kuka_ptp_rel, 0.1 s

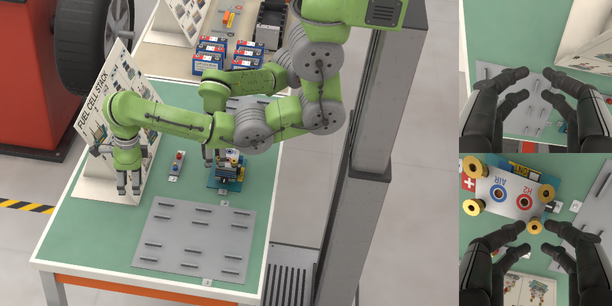R joints -53 -14 47 78 122 145 66, 309 107 92, 0 0 -100, -33 94 0, 24, tips 18 -20 147, 18 19 147, -18 15 145, -18 -15 145. L joints 12 -13 68 54 127 139 -144, 491 289 128, 0 0 -100, 21 -98 0, 17, tips 18 17 147, 18 -16 147, -18 -16 147, -18 16 147. Torso joints 827. Base. Camera 117 1385 1296, 8 -73 -67, -99 -16 5

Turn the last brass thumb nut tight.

R: PTP_REL {A1 -0.40, A2 -0.67, A3 1.82, A4 -1.83, A5 0.94, A6 -0.93, A7 -10.81}
R: GRIP(23.3)
R: SET_ring({ring_x 0.0, ring_y -1.1, ring_z -0.3})
L: GRIP(17.0)
